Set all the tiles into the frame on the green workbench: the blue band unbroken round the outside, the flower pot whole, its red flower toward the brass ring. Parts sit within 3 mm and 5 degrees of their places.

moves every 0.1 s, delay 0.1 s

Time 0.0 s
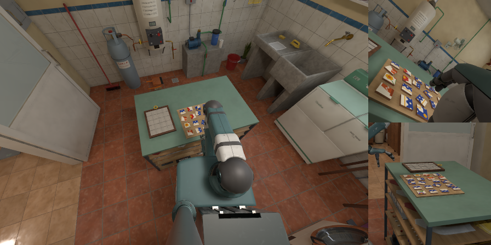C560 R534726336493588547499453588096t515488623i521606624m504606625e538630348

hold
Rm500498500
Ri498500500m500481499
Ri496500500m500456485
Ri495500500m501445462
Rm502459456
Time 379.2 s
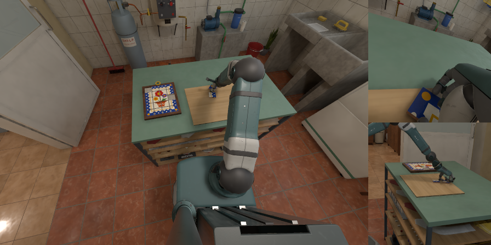C560 R555675434475596513546500589028t516518607i516578608m506543570e551565337

R500499500
Rt500508498i501491498m500500499
R500498500
R500497500t500510497i501490497m500500499
R500496500i501489497m500500499
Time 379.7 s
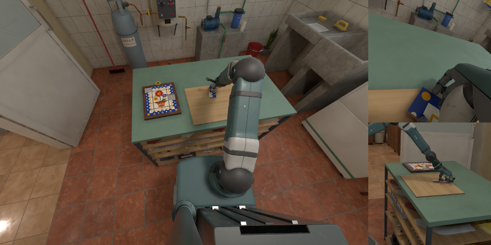C560 R555675434475596513546500589028t516518607i516578608m506543569e551565337

R497492501
R492488503500499500500t500511497i502487497m500501499
R480487506500496500500
R466490510500494500500t500513496i502486496m500500499
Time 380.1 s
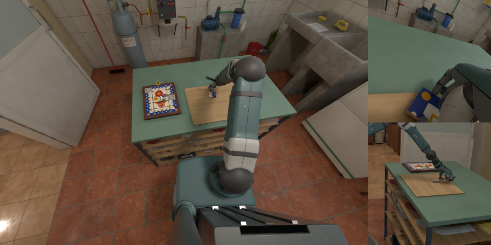C560 R553671435475596513545500589028t517518607i516579608m506544568e549563336

R455494512500492500500
R449496512500492500500t500514495i502485495m500500499
R447496511500491500500
R446496509500491500500t500515495i502484495m500500499
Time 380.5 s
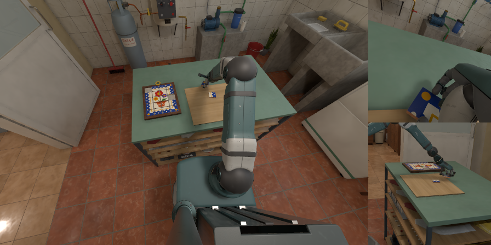C560 R534669439473596509534500594028t517518607i516579608m506544567e541565337

R445498507501491500500i503483494
R445498505501491500500
R444498504500492500500t500516494i503482493m500500499
R444499502500492501500
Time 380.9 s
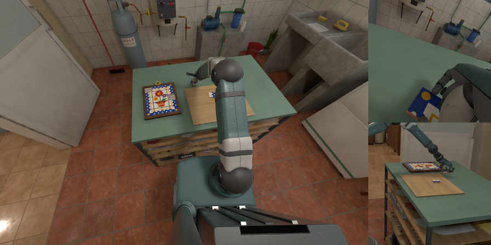C560 R512668442473596506522500598028t517519607i516579609m506544566e532568338

R445500500500492500500t501517494i503480493
R445499498500491500500t500518493m500501499
R445499497500492500500
R444499496500492501500t500519493i503479492
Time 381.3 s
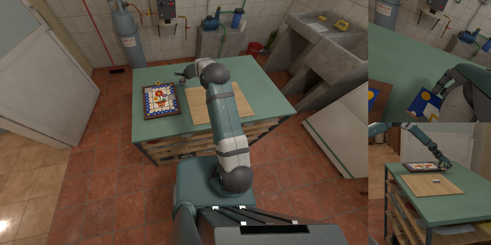C560 R490668442472596503510500600028t517519608i516579609m506545565e523572339

R445500493500492500500
R445500491501492500500t500520492i503477491m500500499
R446501490501492500500
R446501489500492500500t500521491i504476490m500500499
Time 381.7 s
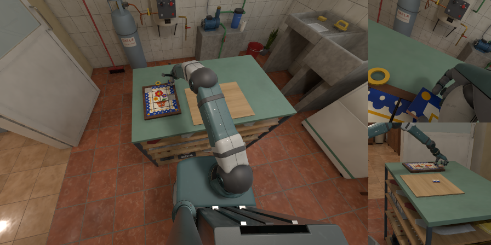C560 R467668439472596499498500600028t517519608i516579609m506545564e513577338

R447501487500492500500
R447501485500492500500
R449502483500492500500
R452502484500493501500
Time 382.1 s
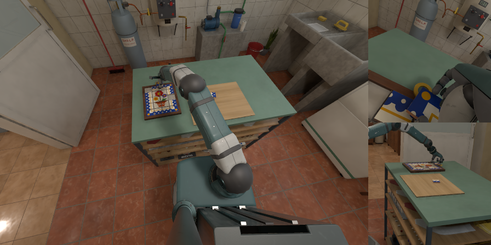C560 R445668433473596496486500599028t517519608i516579609m506545564e504583336

R460503485500494501500
R468503488501495501500
R479503491
R487503494500498500500
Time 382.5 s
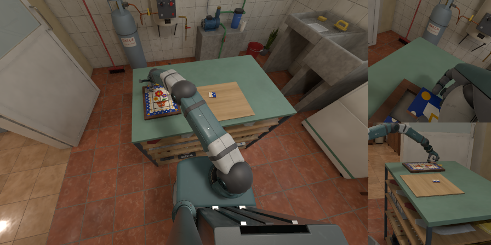C560 R430670427473596494478500598028t517519608i516579609m506545564e498587334

hold
hold
R499499500
hold
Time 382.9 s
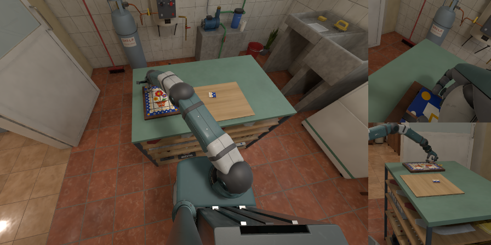C560 R428670426473596494477500597028t517519608i516579609m506545564e498588334

hold
R500502499501496497500
R500504498502493495500t500522490m500500499
R500505499501495496500
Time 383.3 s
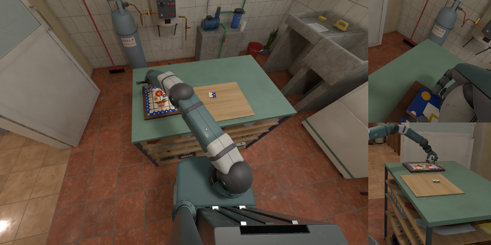C560 R428671426477597494472500596028t517519608i516579609m506545563e497589334

R500505499500498498500t499521490i504477491
R501504500t499518492i504479493
R500503500t499517492i504480493
R500503500t499515493i503481493
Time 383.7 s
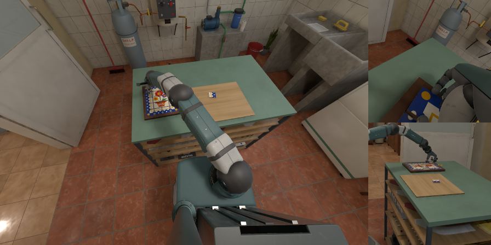C560 R428673426479597493471500596027t517520608i517580609m506545563e497591334

R500503500t499511495i501485495
Rt499504499i500495499
Rt500500501i500500501
Rt500500499i500499500m500499512
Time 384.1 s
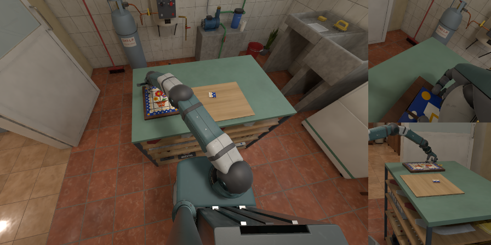C560 R428674426478597493471500596028t517519608i516580609m506545563e497591335

Rt500504498i500495499m500499510
Rt500508497i501491497m500500504
Rt500510497i501488497m500500497
Rt500508498i501491498m500500498
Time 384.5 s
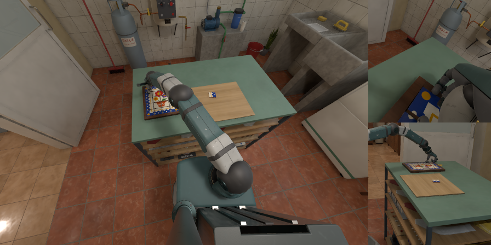C560 R428674426479597494471500596027t517519607i516580609m506544570e497591335

Rt500503499i500497499m500500501
Rt500499500i500501502m500500503
Rt499496502i500503506
Rt499495503i500505507
Ri500505505
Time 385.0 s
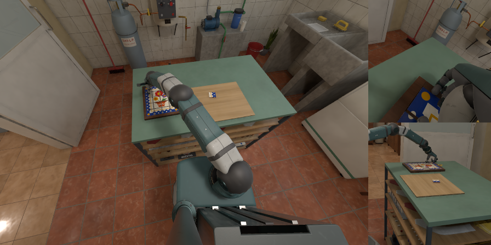C560 R428673426478597494471500596029t516517608i516579612m506544572e497591335

Ri500506503
R499503499i500507503
R499501499i499509503
R503496501i499509503
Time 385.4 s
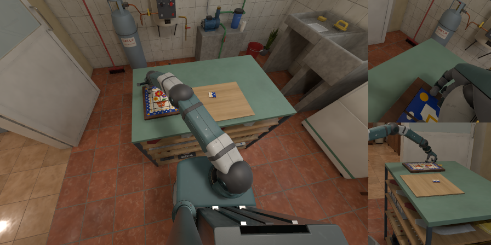C560 R428673426478597494471499596032t516514610i516579615m506544572e497590335

R511492503500501499500i499510502
R526490507500502498500t500500501i500506500
R540489509501502498500t500500499i500494493m500500502
R550492511501503497500i500492493
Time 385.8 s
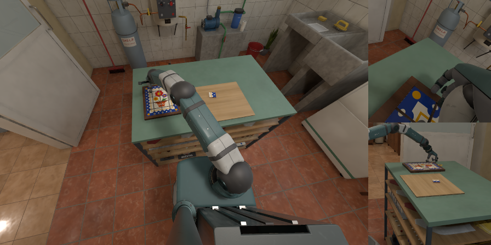C560 R434670427479598494472500596037t516514610i515588617m506544572e500586334

R554495510501503497500t499501500i500496501
R556496508501504496500t500508498i501493501m500500498
R558497507501504496500t499500499i500499497m500500501
R558498505501504496500
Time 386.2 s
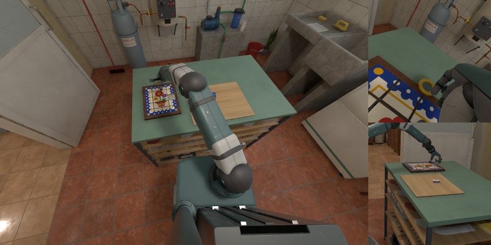C560 R458667432484599497477499597028t516518609i516578614m506544573e511574335

R558498503501504496500t500496501
R558498501501504496500
R559499499500504496500
R559500498500504496500
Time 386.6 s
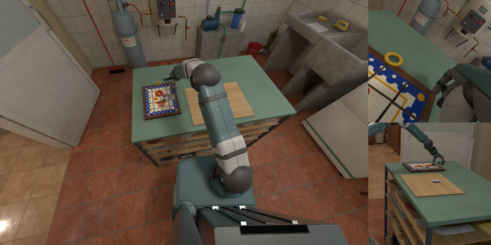C560 R482667433489599500482498598032t515514609i515580609m506544575e521566335

R558500496500504496500
R558500493500503496500
R558500491500503496500
R557501489500504496500
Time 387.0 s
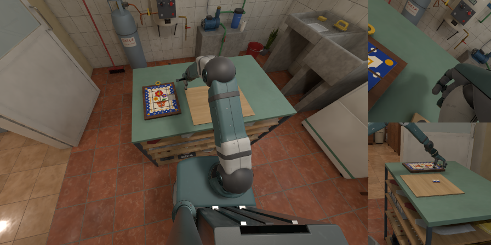C560 R506667431494600501488498599032t515514609i515580609m506544575e531560333

R557502487500504496500
R556502485500504496500
R556503483499504496500
R554503481499504496500
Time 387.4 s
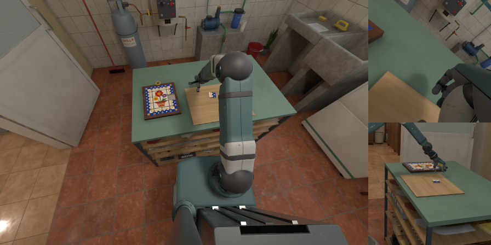C560 R528667425500600502494498600032t515514609i515580609m506544575e540555330

R551504480499503496500
R544505481500503496500
R535506484499503497500
R524506489
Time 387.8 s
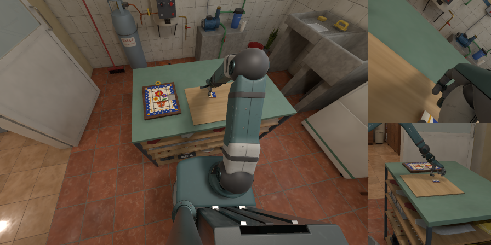C560 R548669417505600501499499600032t515514609i515580609m506544575e547552328

R514506494
R506504497500500499500
hold
hold
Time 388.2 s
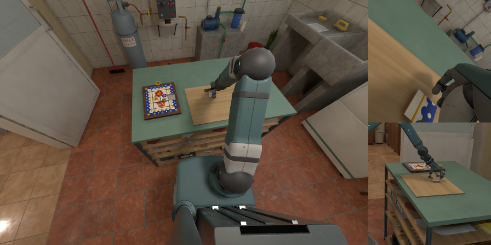C560 R553671415507600500500500600032t515514609i515580609m506544575e548553328

R501500500
hold
hold
R500505500
R501510500
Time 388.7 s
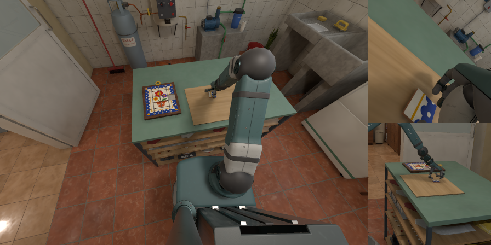C560 R553672415507600500500500600032t515514609i515580609m506544575e548553328

R501511501
R501509501
R500506500
hold
